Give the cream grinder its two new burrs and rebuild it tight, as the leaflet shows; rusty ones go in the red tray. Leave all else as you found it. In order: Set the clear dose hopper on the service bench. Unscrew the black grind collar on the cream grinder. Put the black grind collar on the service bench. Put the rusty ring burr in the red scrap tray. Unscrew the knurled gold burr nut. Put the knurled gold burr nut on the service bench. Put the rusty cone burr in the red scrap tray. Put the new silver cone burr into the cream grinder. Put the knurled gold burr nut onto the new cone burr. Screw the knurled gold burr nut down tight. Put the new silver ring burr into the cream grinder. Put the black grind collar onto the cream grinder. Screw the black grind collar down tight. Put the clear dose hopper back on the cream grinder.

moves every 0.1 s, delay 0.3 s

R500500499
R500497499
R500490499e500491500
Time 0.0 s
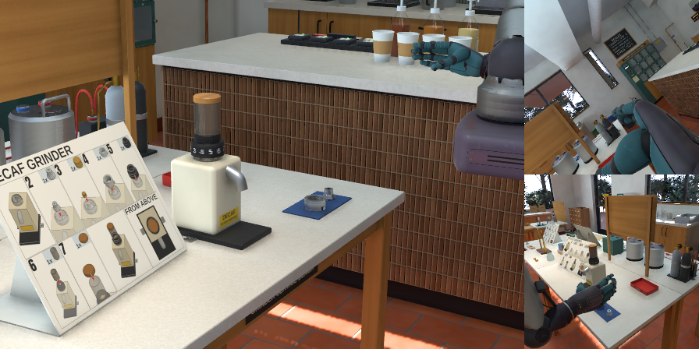C518 R598583746402509480479474594096t515488623i521606624m504606625r487607622l472604602e647506704

R500480499e500481499
R499472499e499473499
R499469499e499470497
R499469499e499471497
R500473499e500473500
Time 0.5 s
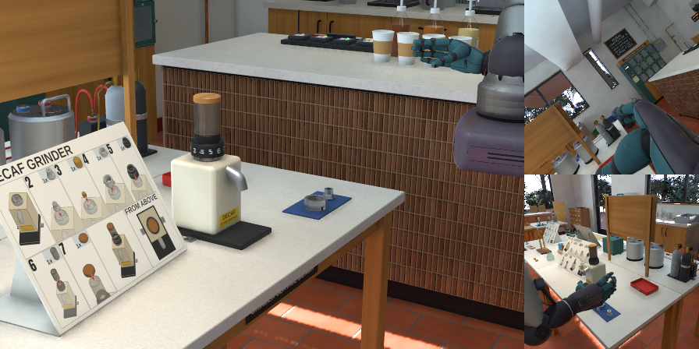C518 R599580746402509480479474594096t515488623i521606624m504606625r487607622l472604602e647503704

R500480499e502479505
hold
hold
hold
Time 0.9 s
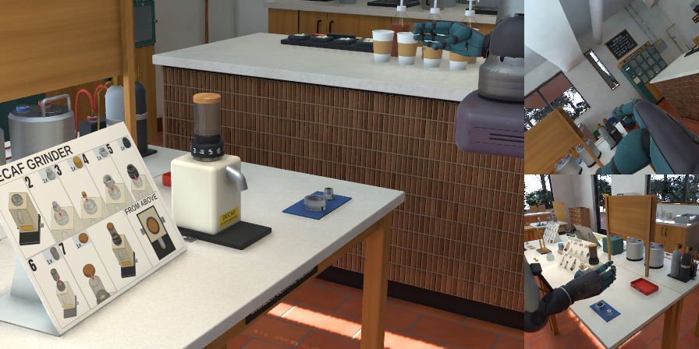C518 R598569746402509480479474594096t515488623i521606624m504606625r487607622l472604602e647493703

hold
B502501500
B510506500
B523514500
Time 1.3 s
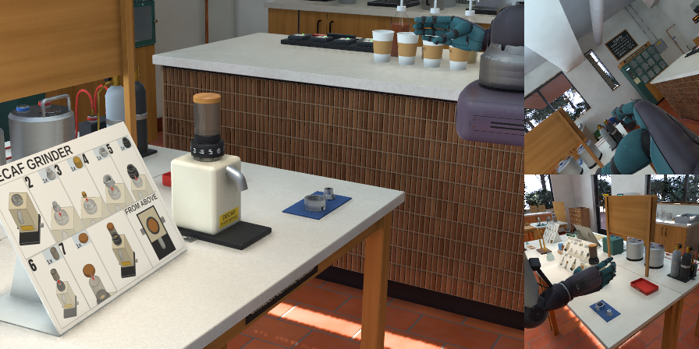C518 R598567746402509480479474594096t515488623i521606624m504606625r487607622l472604602e647490705

B536522500
B544527500
B545528500
B541525500
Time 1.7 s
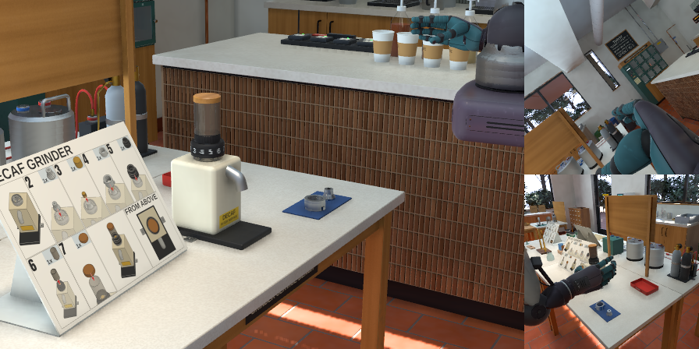C518 R595567745402508480479474594096t515488623i521606624m504606625r487607622l472604602e642490704

B531519500
B517511500
hold
hold
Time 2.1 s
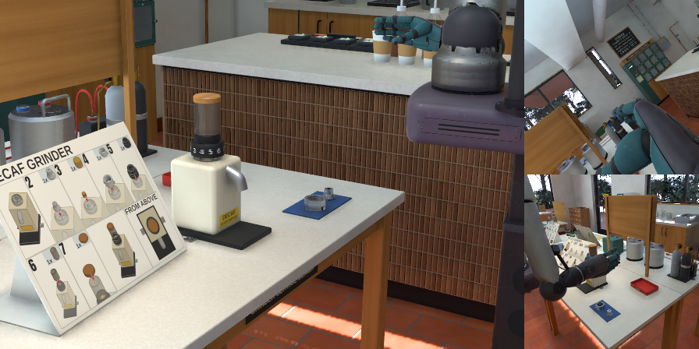C518 R571567742402509480479474594096t515488623i521606624m504606625r487607622l472604602e621490701

hold
hold
hold
hold
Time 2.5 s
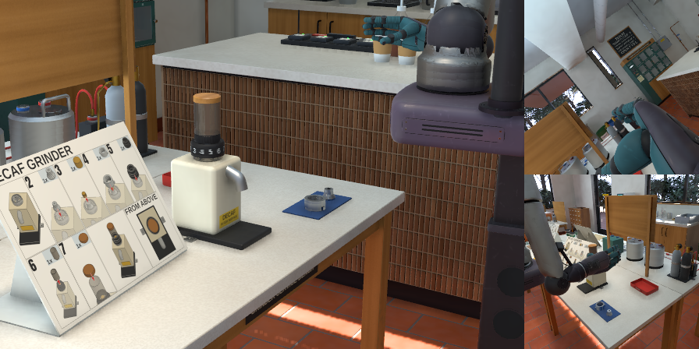C518 R567567741402509480479474594096t515488623i521606624m504606625r487607622l472604602e616490700

hold
hold
hold
Ri501500500r500492501l500499501
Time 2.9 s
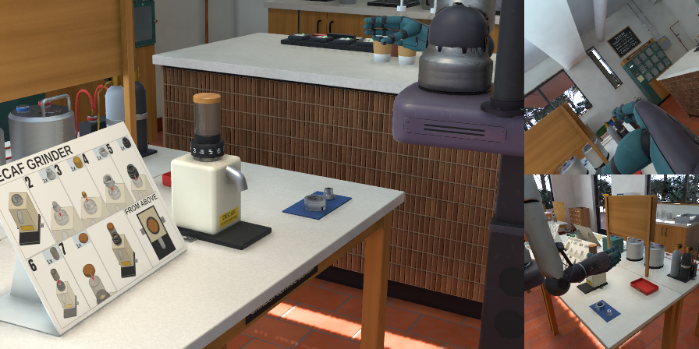C518 R567567741402509480479474594096t515488623i521606624m504606625r487607622l472604602e616490700

Ri502500500m501500500r500462496l502480507
Rm502500500r502438471l505448498
Rm502500500r502448450l507438471
Ri501500500r503476452l505461452
Rl502488465
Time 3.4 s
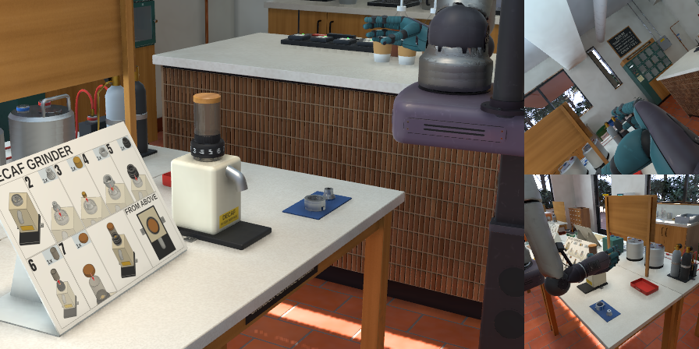C518 R567567741402509480479474594096t515488623i523605624m505606625r487579621l473590608e616490700

Rl500501484
Rr500500498
R495499496497499491500t500505501i500492501m500495500l500501497
R485498492492497475500
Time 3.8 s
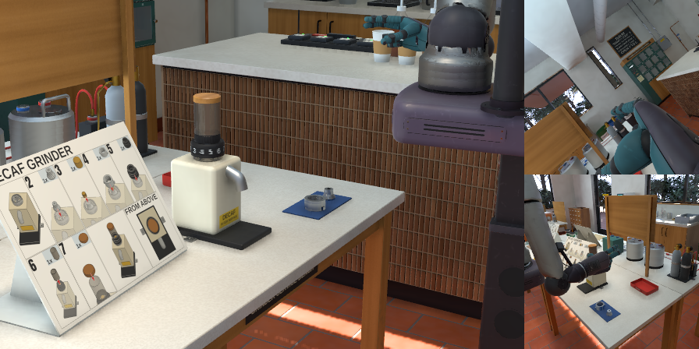C518 R567567741402509480479474594096t515488623i524605624m506606625r490540567l479538564e616490700

R475497486487496462500t500505501i500494500m500495500
R469498482486495456500t500505500i500498500m500495500
R465500479487496456500t500503500m501500500
R462501478489498458500t500514502i500493501m500494500r500500498l501500499
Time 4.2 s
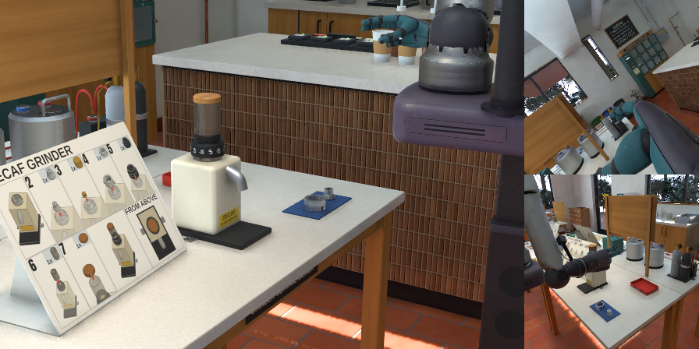C518 R564567740405523477473483595092t515492624i524598625m506602625r490540566l478539560e612486696

R459502476492501462500t500501500i500499500m500497500r500500499
R456503474496503466500i500502500
R454504471501504471500r500500501
R452505470505505476500
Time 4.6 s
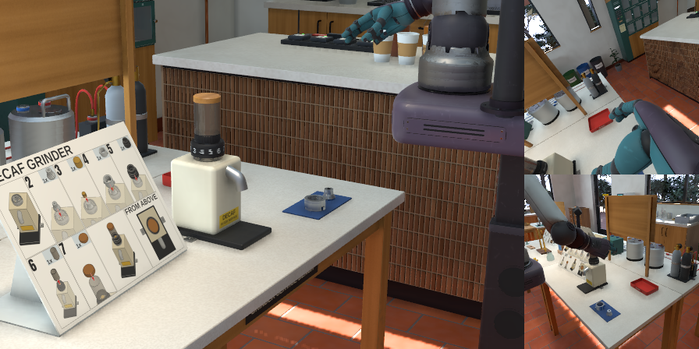C518 R553569732428561466468514594078t515502625i524593626m506597625r490540565l479539560e595471670

R450506468509506483500
R449507467512506491500
R455506470511504497500
R468505478508503501500
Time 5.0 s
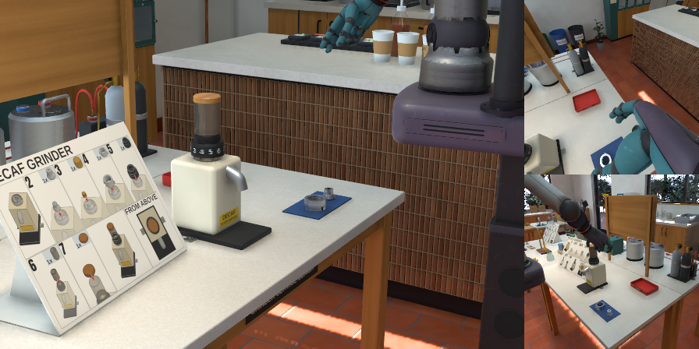C518 R537572722451581469479524595084t515497624i524597626m506596625r490540566l479539559e592468650

R479503486505501503500
R486502491503501503500
R488502492503500503500
R488502492502501503500
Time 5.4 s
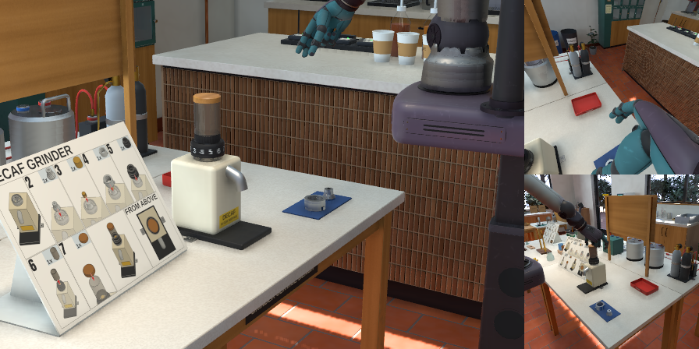C518 R523574713454587481484513598084t515497624i524597626m506596625r490540566l479539559e594468644

R489502491502501502500
R489502491502501502500
R488502491503500503500
R486503490503500504500
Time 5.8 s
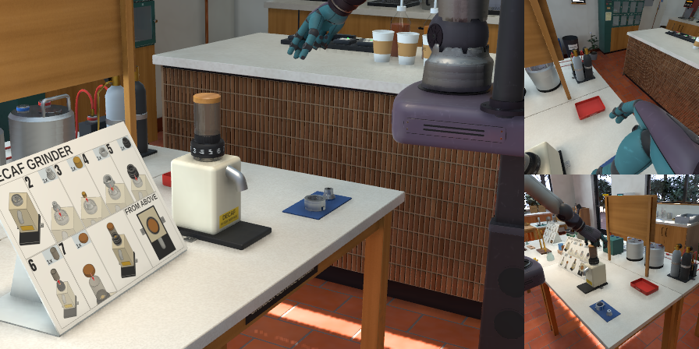C518 R519575711451586484485509598084t515497624i524597626m506596625r490540566l479539559e593468645

R484504489502499506500
R483504488502498507500e491500508
R482503488501498507500
R479503486501498508500
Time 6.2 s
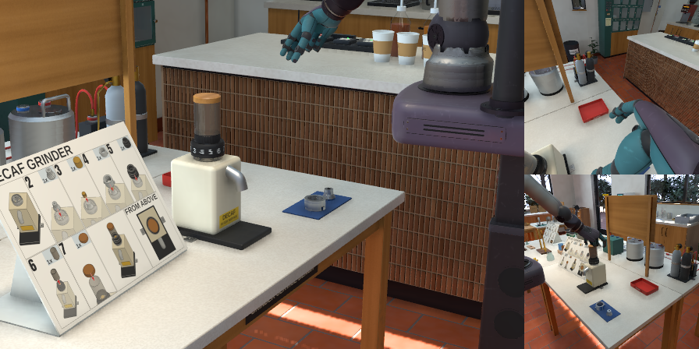C518 R514576708448585488485505599084t515497624i524597626m506596625r490540566l479539559e593468647

R471506480502496511500
R464508475501495513500
R461509473500493514500
R461509474499491513500
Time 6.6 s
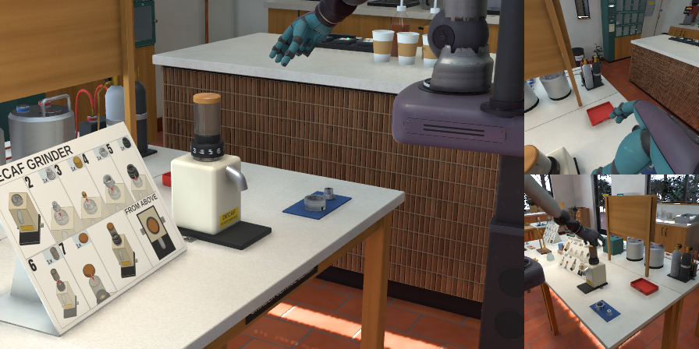C518 R507577704442580488483502598084t515497624i524597626m506596625r490540566l479539559e590468649

R463508476498490511500
R467507479497490509500
R471506482497490506500
R475505485497491505500
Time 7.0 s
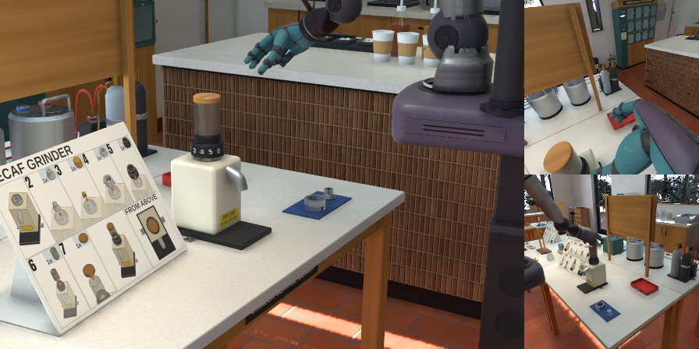C518 R494580695432571483474499597084t515497624i524597626m506596625r490540566l479539559e580470657

R484503490498493503500
hold
hold
hold
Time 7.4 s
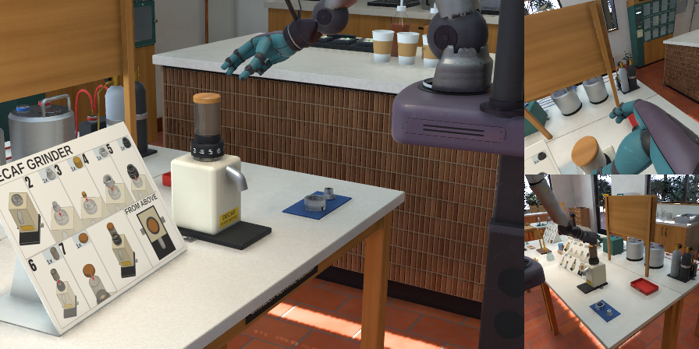C518 R483582688429565472464500593084t515497624i524597626m506596625r490540566l479539559e571473664

hold
hold
hold
hold
R503499500
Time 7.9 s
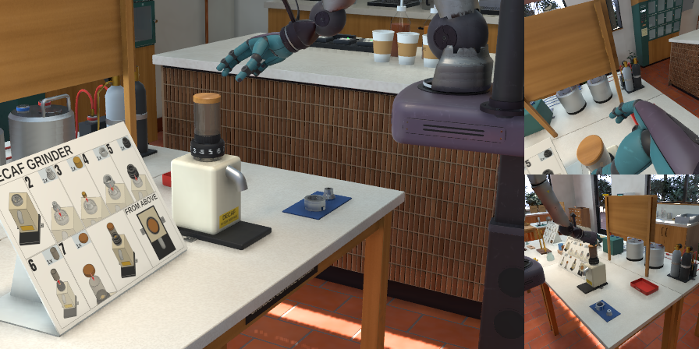C518 R482582687429564471462500592084t515497624i524597626m506596625r490540566l479539559e569473665

hold
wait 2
R501499501
hold
hold
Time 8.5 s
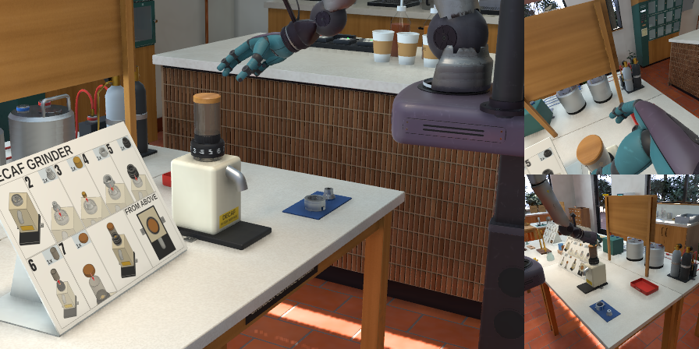C518 R482582687429564471461500592084t515497624i524597626m506596625r490540566l479539559e570473665

R500505499
R498511498
R495519496
R491524495t500506500i500496500m500495500
R487526493
R483525492i500496500
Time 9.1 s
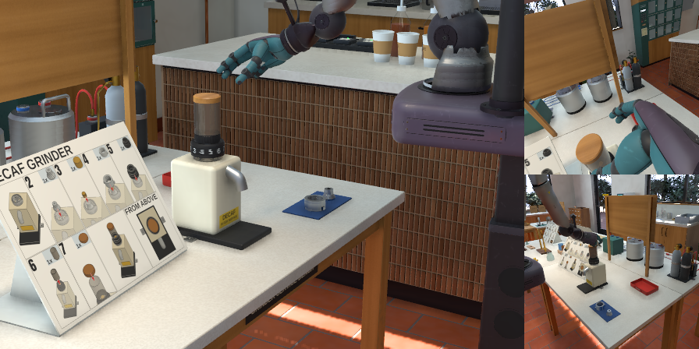C518 R482584687429564471462500592084t515497624i524597626m506596625r490540566l479539559e568474666

R480523490t500502500i500500499m500499500
R479521490t500508500i500497500m500496500r500500499
R482518491t499500500i500498500m500499500r499500500
R486514494t500505500i500493500m500495500r499500500
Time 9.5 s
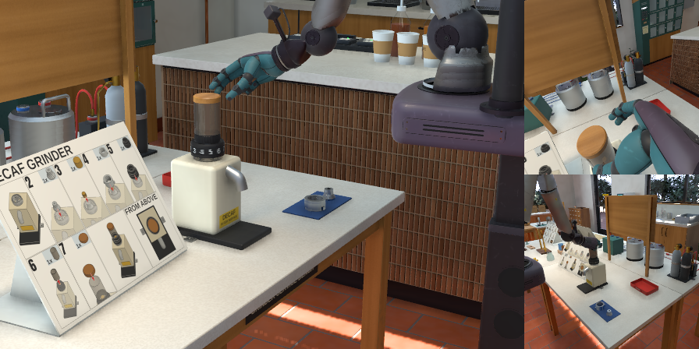C518 R477593685429564470461500592074t515503624i524592626m506591625r490540566l479539559e558479671

R492507497t500510500i500488500m500488500r500500501
R497503499500499500500i500488500m500488500
Rt500502500i500499500m500499500r501500500
Rt500507499i499500500m500500499r500501498l500500499
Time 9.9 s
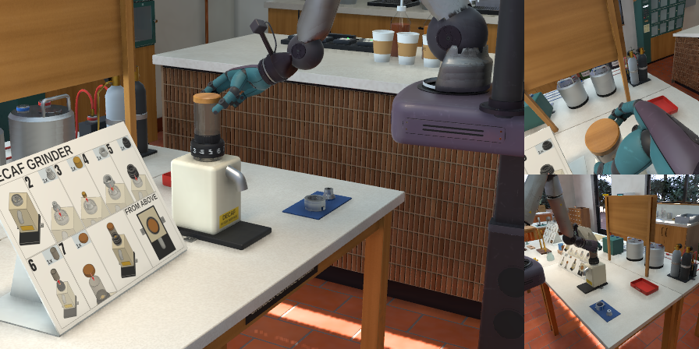C518 R470599682429564470461500592064t515508624i524587625m506587625r490540566l479539559e548485673

Rt501514499i499496500m500496499r500500497l500500497
Rt501516498i500493499m500493498r500500497
Rt500517498i500490499m500490498r500500497l501500497
Ri500490499r500500497
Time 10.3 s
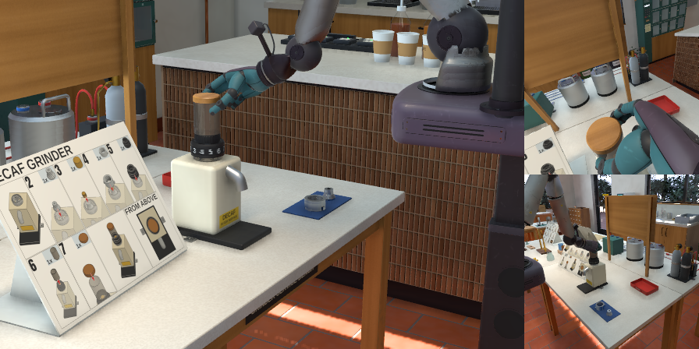C518 R470599682430564470461500592054t515513624i523582625m506582625r490540565l479539559e547486673

Rr500500497l501501498
Rt501518497r500500497l500500498
Rl500500498
Rr500501497l500500498
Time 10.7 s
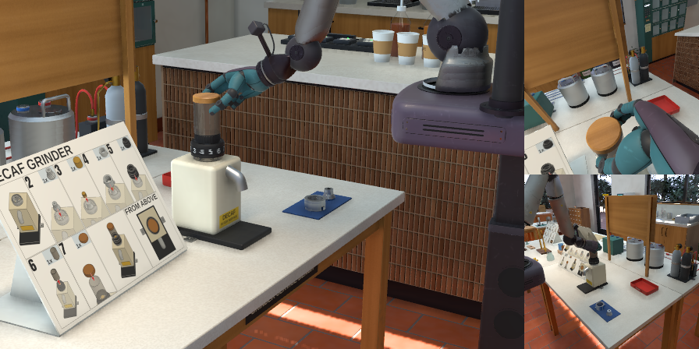C518 R470599682430564470461500592052t515514624i524581625m506581625r490540561l479540555e547486673

R501497500
R501492500
R501484501r499501499l500501499
R502475501
R507472509500501500500
R514474520500503500500m500492499r500501499l500501499
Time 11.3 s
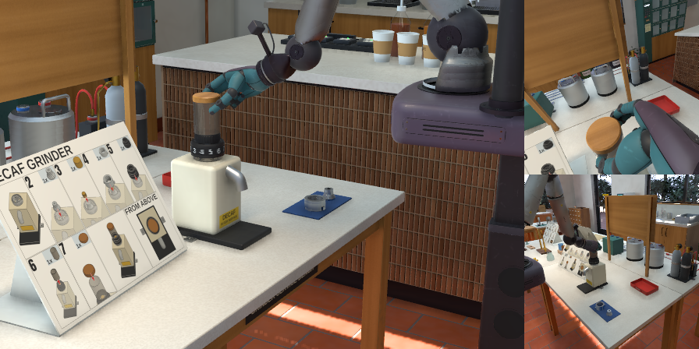C518 R470599682430564470461500592052t515514624i524581625m506581625r491541557l479540552e548485673

R522486536500506500500
R530502549500508500500
R533521555500510500500
R533539554500511500500
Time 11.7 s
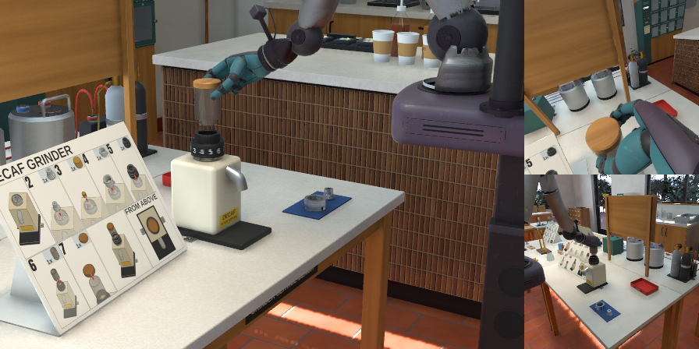C518 R471591684429564471462500592051t515514624i524581625m506580625r490542556l478541551e556480670

R530554547500511501500
R526564541500511501500e461550549
R523570535500511500500
R522574532500511500500
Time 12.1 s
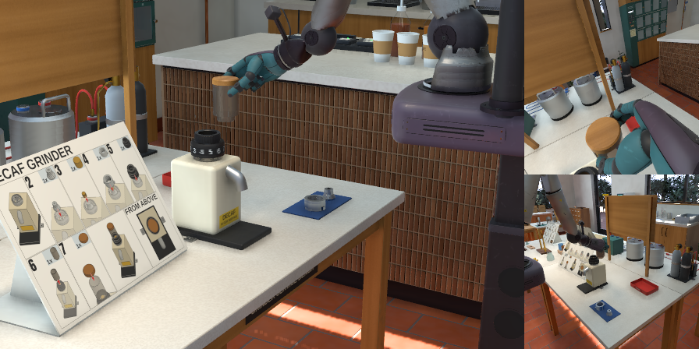C518 R481595702427565478472500596051t515514624i524581625m507580625r490542556l478542551e557482678

R520574529500511500500
R519572527500510500500
R515561521501509500500
R511545514
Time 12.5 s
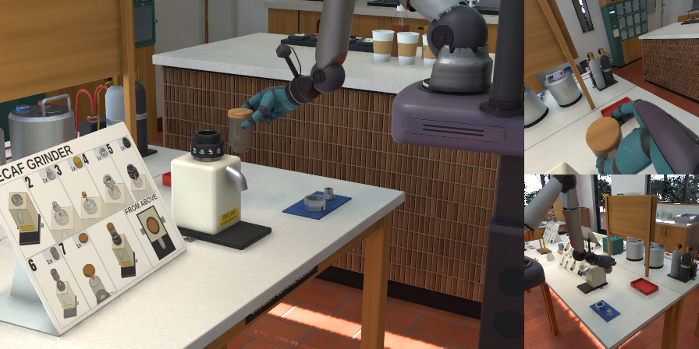C518 R489618715424564488484500599051t515514624i524581625m507580625r490542556l478542551e544501695

R507527508500504500500
R504513504
hold
hold
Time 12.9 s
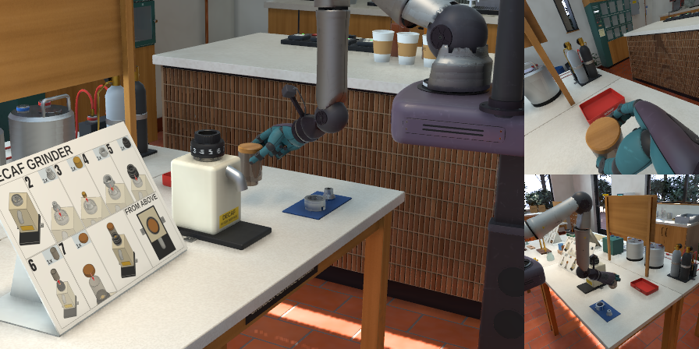C518 R494640724423564496494500600051t515514624i524581625m507580625r490542556l478542551e537523706

hold
hold
Rt503518498i498490499r500501500
R500499499
hold
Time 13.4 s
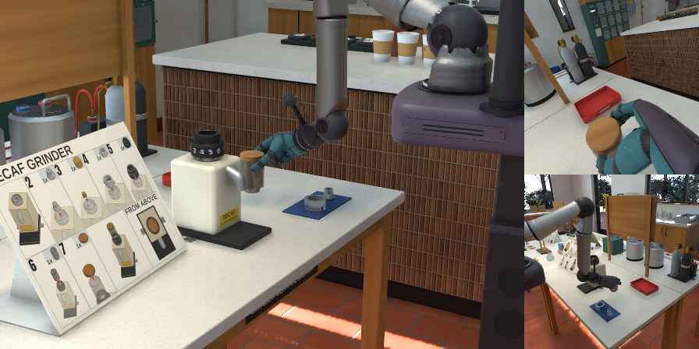C518 R495644725423564497496500600051t515514624i524581625m507580625r490542556l478542551e536527707

hold
R501502499
R502506499
R502513499
R503517500t500518497m500493499
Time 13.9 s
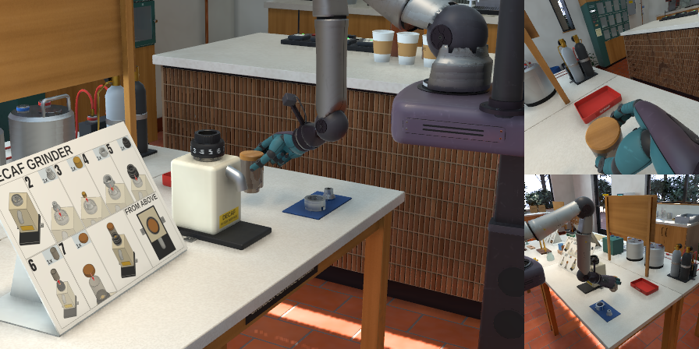C518 R494644725423564497496500600051t516514625i523581625m506580625r490543556l478542551e536527707

R502518500
R502516500
R501511500
R502507499t501513498i500493499m500494499
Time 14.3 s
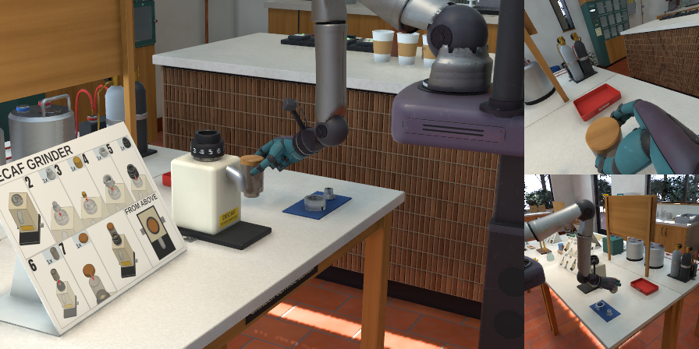C518 R495648724423564497496500600051t516514625i523581625m506580625r490543556l478542551e535530708

R501503500t500504500i500498500m500498500
R501501500500499500500t500499500i500501500m500501500
Rt500497500i500503500m500503500
Rt500496500i500505500m500505500
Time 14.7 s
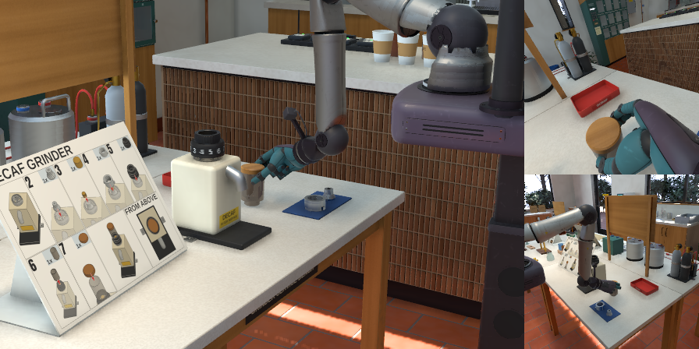C518 R495652725423564497496500600052t515514625i523581625m506580625r490543556l478542551e534535709

Rt500486500i500513500m500513500r500498503l500498504
Rt500489500i500510500m500510500r500498506l500499503
Ri500505500r500498506l501498505
Rr500500502
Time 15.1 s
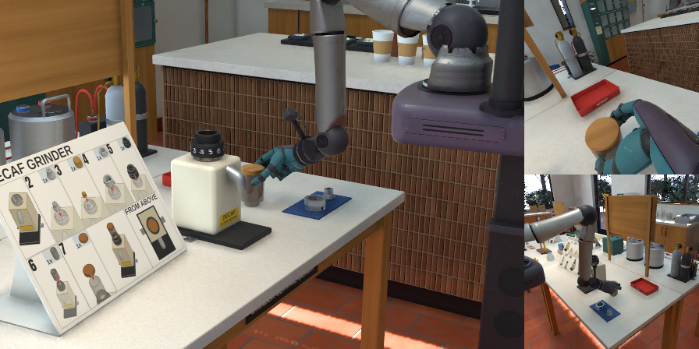C518 R495653725424564496495500600058t515511625i524584625m506583625r490543556l478542551e534536709

R504497499r500500502l500500502
R509493500r500500502l500500502
R518484500501499500500
R528475501t500501500r500500502l500500502e510477501
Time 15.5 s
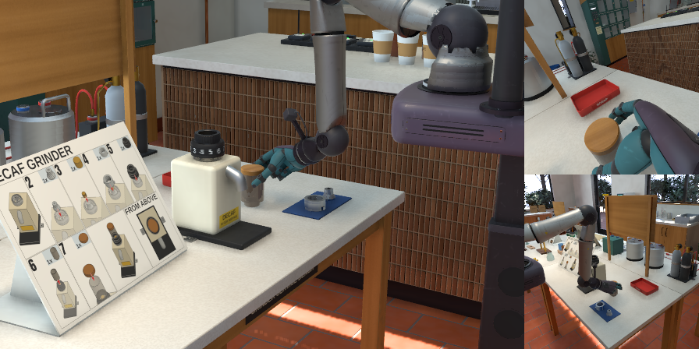C518 R495653725424564496495500600079t515500625i524593625m506593625r490541562l479539556e535536709

R529466498503493498500t500493500i500508500m500508500r500500502l500500502e512467497
R520460493507483495500
R504456486512470492500
R489453480518459489500m500502500
